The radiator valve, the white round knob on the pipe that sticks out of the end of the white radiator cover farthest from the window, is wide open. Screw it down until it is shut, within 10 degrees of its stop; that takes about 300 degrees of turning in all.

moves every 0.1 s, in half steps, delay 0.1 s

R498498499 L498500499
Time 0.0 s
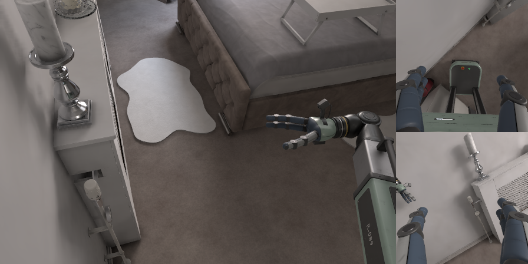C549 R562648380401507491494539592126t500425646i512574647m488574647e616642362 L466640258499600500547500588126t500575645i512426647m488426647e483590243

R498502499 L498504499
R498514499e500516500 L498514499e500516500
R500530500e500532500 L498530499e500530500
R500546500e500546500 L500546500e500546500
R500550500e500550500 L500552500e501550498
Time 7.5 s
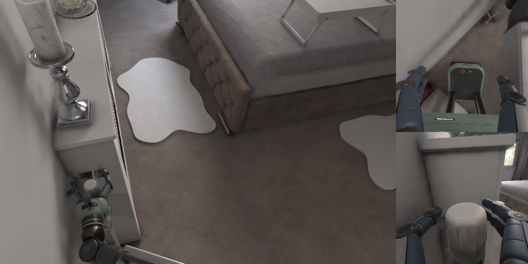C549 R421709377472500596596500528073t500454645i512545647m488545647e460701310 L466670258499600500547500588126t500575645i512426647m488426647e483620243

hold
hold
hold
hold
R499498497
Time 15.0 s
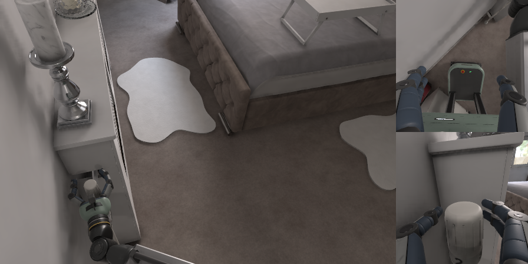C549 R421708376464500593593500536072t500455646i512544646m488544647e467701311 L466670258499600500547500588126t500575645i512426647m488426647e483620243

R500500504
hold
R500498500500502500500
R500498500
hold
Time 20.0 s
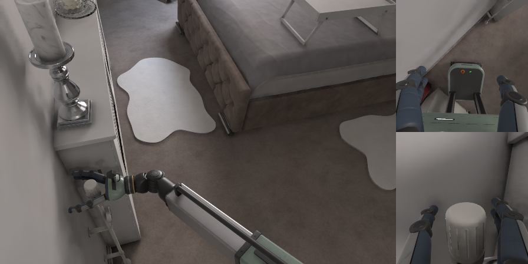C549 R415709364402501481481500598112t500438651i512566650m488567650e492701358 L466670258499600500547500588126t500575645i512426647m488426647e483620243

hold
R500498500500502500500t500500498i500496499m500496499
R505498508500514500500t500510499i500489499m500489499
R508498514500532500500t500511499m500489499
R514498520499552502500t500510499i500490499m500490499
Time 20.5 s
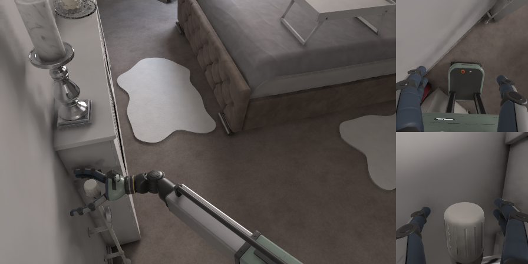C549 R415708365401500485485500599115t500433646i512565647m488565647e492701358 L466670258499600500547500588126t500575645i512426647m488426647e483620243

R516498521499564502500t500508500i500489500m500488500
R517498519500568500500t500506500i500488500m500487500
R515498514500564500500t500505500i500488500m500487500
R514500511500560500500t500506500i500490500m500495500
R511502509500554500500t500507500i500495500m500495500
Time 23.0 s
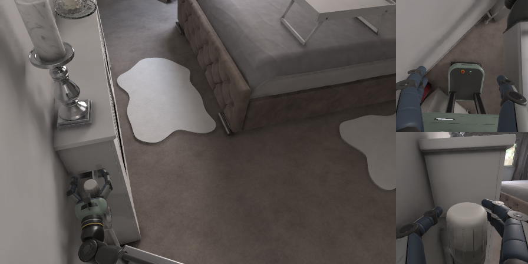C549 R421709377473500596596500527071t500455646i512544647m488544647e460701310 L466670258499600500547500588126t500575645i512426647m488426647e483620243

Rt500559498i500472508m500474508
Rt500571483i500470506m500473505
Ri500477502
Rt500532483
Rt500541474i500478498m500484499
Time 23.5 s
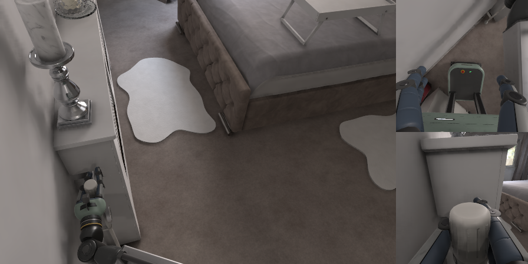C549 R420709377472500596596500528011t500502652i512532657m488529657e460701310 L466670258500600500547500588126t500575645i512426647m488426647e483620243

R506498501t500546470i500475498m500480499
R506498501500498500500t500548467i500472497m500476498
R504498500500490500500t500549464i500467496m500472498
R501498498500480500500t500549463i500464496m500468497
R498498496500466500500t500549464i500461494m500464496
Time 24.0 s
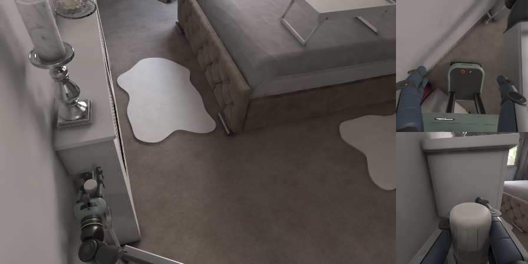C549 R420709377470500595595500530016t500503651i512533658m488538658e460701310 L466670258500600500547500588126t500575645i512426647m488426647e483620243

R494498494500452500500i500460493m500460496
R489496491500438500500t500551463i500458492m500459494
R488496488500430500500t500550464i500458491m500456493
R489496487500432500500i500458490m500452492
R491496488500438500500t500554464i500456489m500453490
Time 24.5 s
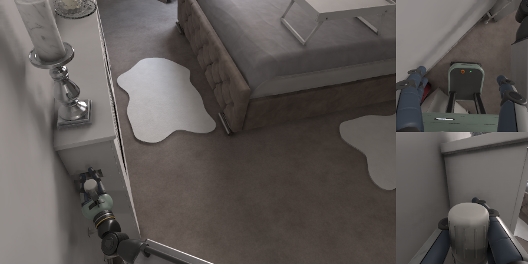C549 R417708375440499580580500560016t500497653i512527657m488533658e473701314 L466670258499600500547500588126t500575645i512426647m488426647e483620243

R493496489498442499500t500558462i500456489m500451489
R493498489498448499500t500559462i500458488m500452489
R493498489499452497500t500562460m500456488
R494498487499454497500t500564460i500457488
R493496484500450500500t500565458i500459487
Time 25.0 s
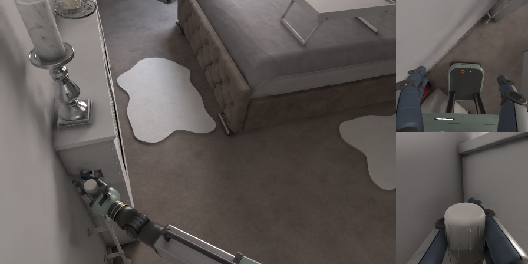C549 R416708372417499556556500583012t500491655i512520657m488519657e486701325 L466670258499600500547500588126t500575645i512426647m488426647e483620243

R494496483500446500500i500459487
R495498481498440499500t500560459i500458487m500464489
R494498478499432497500i500461487m500465489
R497498477499426497500t500559460
R500500477499428497500i500458486m500466490
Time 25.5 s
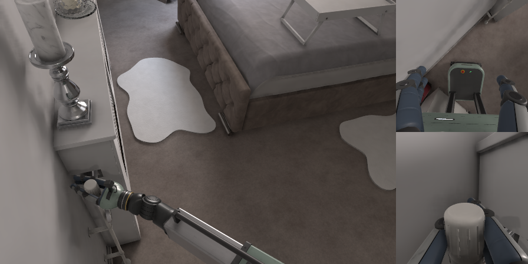C549 R414708369403498523523500597007t500493654i512518657m488517656e492701337 L466670258499600500547500588126t500575645i512426647m488426647e483620243

R502500478500436496500t500562460
R504500481500446496500t500563459
R504500486499456497500i500461487m500467491
R503500490500470500500t500564459i500461487
R502500492500482500500t500563459
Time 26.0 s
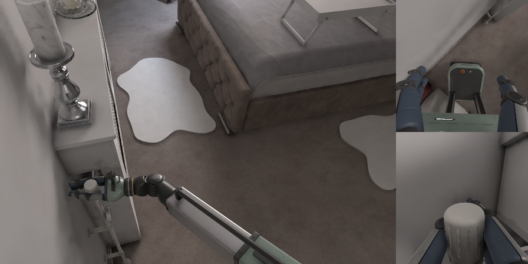C549 R414708364401500486486500599009t500493654i512517657m488520657e492701355 L466670258499600500547500588126t500575645i512426647m488426647e483620243

hold
Rt500562459
Rt500565459
Rt500543481i500496500m500490499
Rt500534486i500501500m500494499
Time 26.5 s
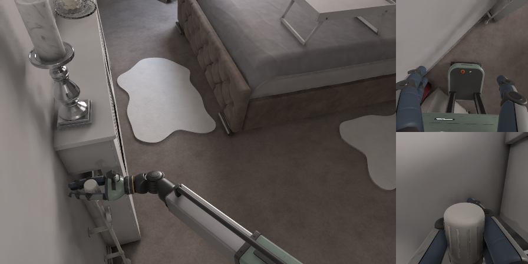C549 R415709364401500483483500599010t500493654i512518657m488522657e492701357 L466670258499600500547500588126t500575645i512426647m488426647e483620243

Rt500510497i500514500m500509500
Rt500478502i500524496m500523497
Rt500444496i500531492m500536492
Rt500434491i500531491m500537490
Ri500524492m500528490
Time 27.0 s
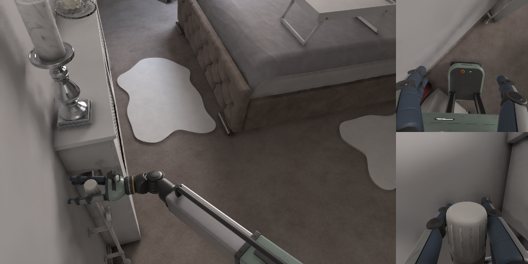C549 R415709363402500481481500598074t500461656i512551656m488552654e492701358 L466670258499600500547500588126t500575645i512426647m488426647e483620243

Ri500518492m500516494
Ri500511495
Rt500499499i500505497m500501499
R503496506500508500500t500511500i500490499m500489500
R506496513500524500500t500512500
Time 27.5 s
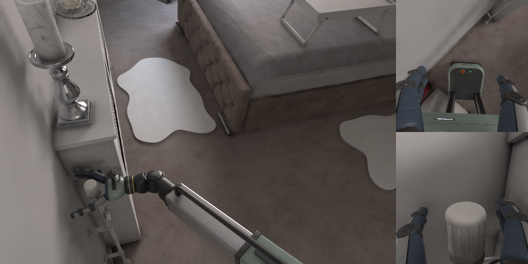C549 R415709364402500481481500598126t500426646i512573647m488572647e491701358 L466670258499600500547500588126t500575645i512426647m488426647e483620243

R512496519500544500500t500511499i500490499m500489499
R516498521502560501500t500508499i500491499m500490499
R517498519502568501500t500506499i500490499m500489499
R516498516500566500500t500505500i500489500m500488500
R514498511498562499500t500505500i500488500m500489500
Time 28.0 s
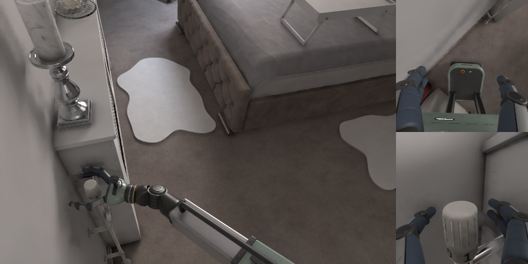C549 R417708369401499516516499599095t500442645i512555646m488553646e495701345 L466670258499600500547500588126t500575645i512426647m488426647e483620243

R511500509498556499500t500507500i500495500m500494500
R509502505498550499500t500508500i500495500m500496500
R507502504498544499500t500509500i500497500
R505502503500540500500t500503500i500493500m500493500
R504500505500538500500t500499500i500498500m500499500
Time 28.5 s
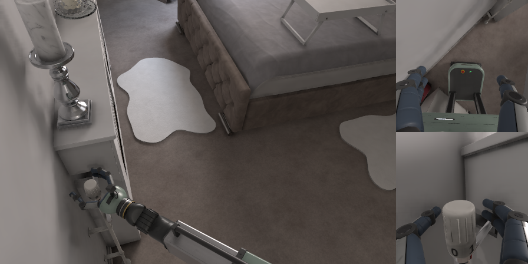C549 R419708371414499552552500586076t500452646i512545647m488545646e492700327 L466670258499600500547500588126t500575645i512426647m488426647e483620243

R503500506500542500500t500499500i500499500m500499500
R502500508500550500500t500513499i500491499m500492499
R503502511499556497500t500503500i500501500m500502500
R503504511499560497500t500501500
R504504514498564496500
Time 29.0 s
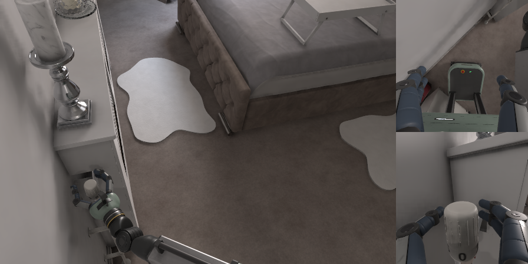C549 R420708373436499577577500564065t500458645i512540646m488540646e482701317 L466670258499600500547500588126t500575645i512426647m488426647e483620243

R501504514498562499500i500503500
R498502515498554499500m500501500
R498500515498542499500
hold
hold
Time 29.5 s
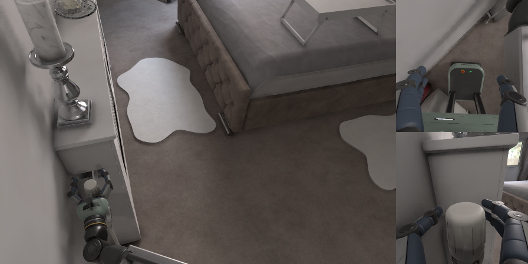C549 R421708377470500595595500530072t500455646i512544647m488544646e463701310 L466670258499600500547500588126t500575645i512426647m488426647e483620243

hold
hold
hold
Rt500509503i500497502m500497502
Rt500530505i500489506m500490506
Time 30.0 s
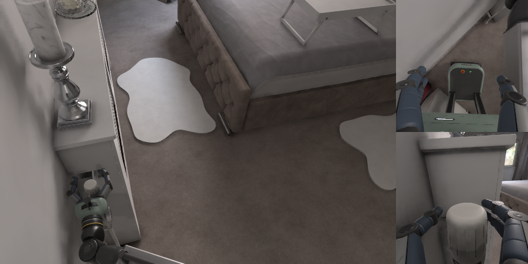C549 R421708377472500596596500528072t500455646i512544647m488544646e460701310 L466670258499600500547500588126t500575645i512426647m488426647e483620243

Rt500553501i500477509m500477509
Rt500568488i500470507m500471507
Rt500560480i500474503m500473503
Rm500484501
Rt500535479i500483499
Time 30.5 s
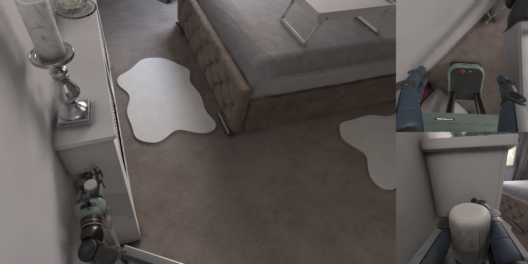C549 R420708377472500596596500528007t500504651i512528657m488529657e460701310 L466670258500600500547500588126t500575645i512426647m488426647e483620243

Rt500541475i500477498m500480499
R507500500t500546471i500474497m500474498
R505500499500494500500t500549467i500469497m500469497
R502500497500484500500t500551465i500466496m500466497
R498498496502468501500t500553465i500464495m500465496
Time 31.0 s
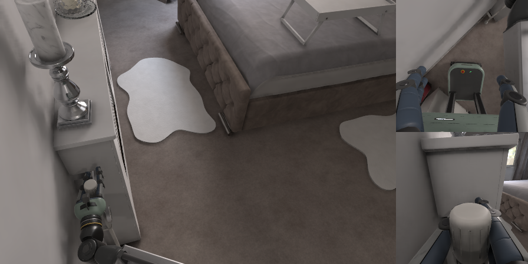C549 R420708377471501596596500529020t500498653i512536658m488534657e460701310 L466670258500600500547500588126t500575645i512426647m488426647e483620243

R494498494502454501500t500554464i500458494m500463495
R490498489502438501500i500459493m500459494
R488498486500426500500i500458492m500457493
R489498487498428499500i500456490m500456492
R492498486498436499500t500555463i500456489m500455490
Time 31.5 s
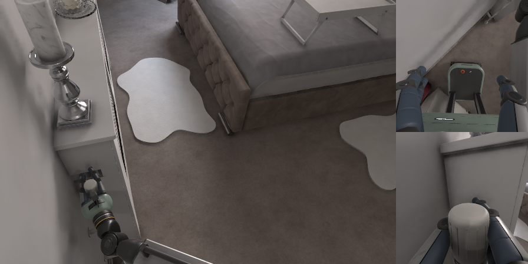C549 R417708375441499581581500559014t500498653i512528658m488530658e473701314 L466670258499600500547500588126t500575645i512426647m488426647e483620243

R494498487498446499500i500456488m500454489
R493498489498450499500t500558462i500458488m500454489
R495498488498452499500i500458487m500457488
R495498488498454499500i500460488
R494498487500454500500t500562460i500462488
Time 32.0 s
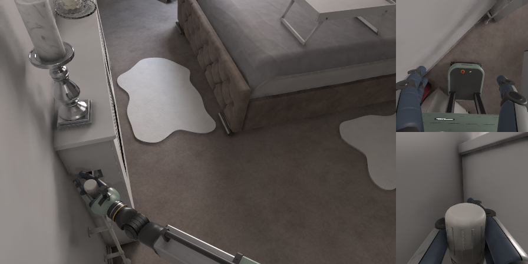C549 R416708372417499556556500583011t500492655i512518657m488521657e485701324 L466670258499600500547500588126t500575645i512426647m488426647e483620243

R495498485500454500500i500462488
R494498483500444500500t500563459i500460488m500464489
R496498479500434500500m500465490
R497500477499428497500i500463489m500466490
R499500478499430497500i500460488m500465490
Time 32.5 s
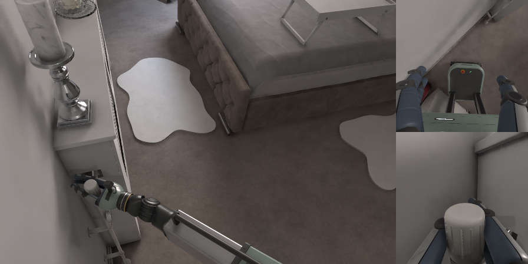C549 R414708369404498526526500596009t500494654i512521657m488519657e491701336 L466670258499600500547500588126t500575645i512426647m488426647e483620243

R501500479499438497500t500560461i500459488m500464490
R501500482499448497500i500456487
R503500488501462498500t500560461i500457486
Ri500455486
Ri500458487m500464489
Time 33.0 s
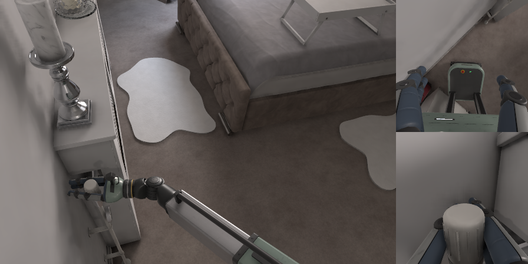C549 R414708365400500493493500600010t500491654i512518657m488519657e492701352 L466670258499600500547500588126t500575645i512426647m488426647e483620243

Rt500561461i500461487m500463489
Ri500458486
hold
Rt500539483i500498500m500499500
Rt500522493i500513501m500512501
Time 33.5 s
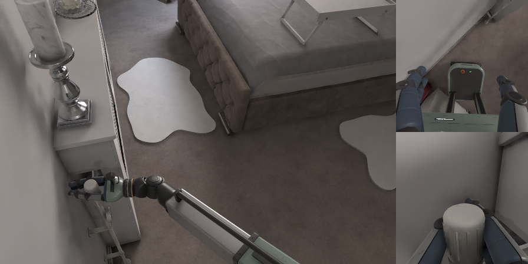C549 R414708365400501493493500600006t500492654i512514656m488517657e492701353 L466670258499600500547500588126t500575645i512426647m488426647e483620243

Rt500489501i500530499m500525499
Rt500453499i500541492m500539492
Rt500433493i500542490m500539490
R501498503m500531491
Rt500467490i500516494m500517494
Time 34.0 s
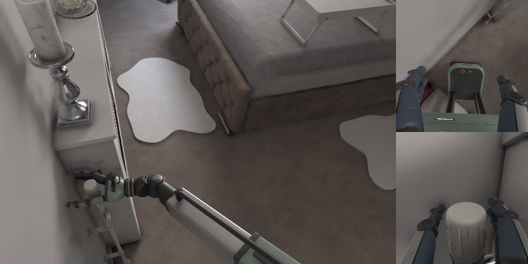C549 R415709364401500489489500599100t500446653i512564651m488563651e492701354 L466670258499600500547500588126t500575645i512426647m488426647e483620243

hold
R500498500
R507498500m500501499
R525498501
R548498505
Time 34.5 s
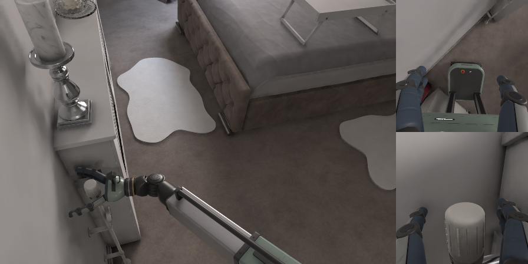C549 R415709365401500488488500599126t500425645i512574647m488574647e492701355 L466670258499600500547500588126t500575645i512426647m488426647e483620243

R572496508
R590492509
R600484512
R598478511
R589470511
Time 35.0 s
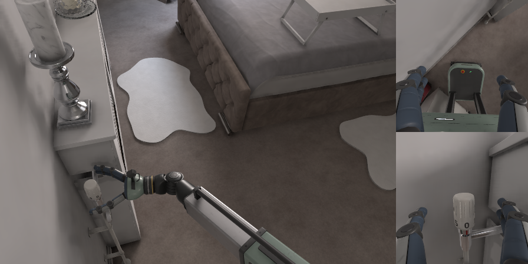C549 R432707367401500488488500599126t500425645i512574647m488574647e506700355 L466670258499600500547500588126t500575645i512426647m488426647e483620243

R574468509
R555472505
R537480504
R520488502
hold
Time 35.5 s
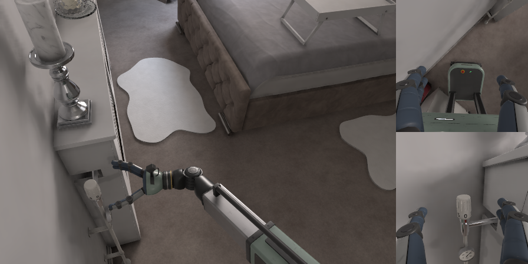C549 R445702368401500488488500599126t500425645i512574647m488574647e519695356 L466670258499600500547500588126t500575645i512426647m488426647e483620243

hold
hold
hold
hold
hold
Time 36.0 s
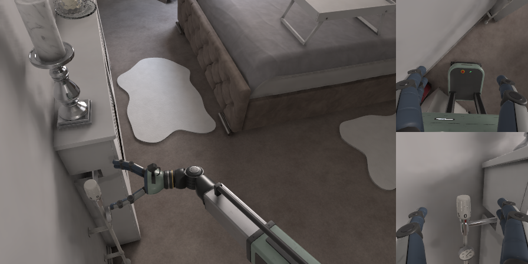C549 R445702368401500488488500599126t500425645i512574647m488574647e520695356 L466670258499600500547500588126t500575645i512426647m488426647e483620243

hold
hold
hold
hold
hold
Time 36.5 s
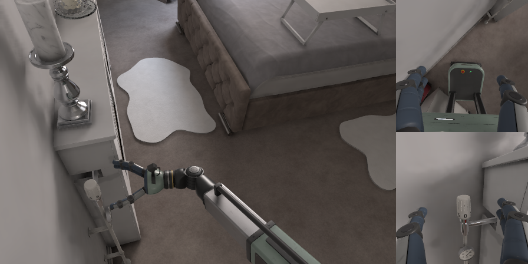C549 R445702368401500488488500599126t500425645i512574647m488574647e520695356 L466670258499600500547500588126t500575645i512426647m488426647e483620243

hold
hold
hold
hold
hold
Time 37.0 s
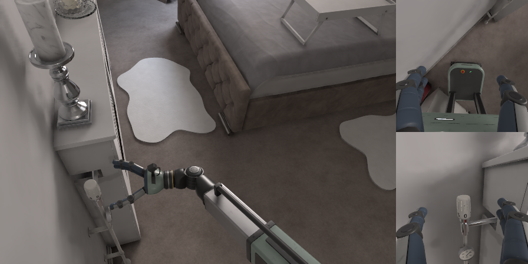C549 R445702368401500488488500599126t500425645i512574647m488574647e520695356 L466670258499600500547500588126t500575645i512426647m488426647e483620243

done
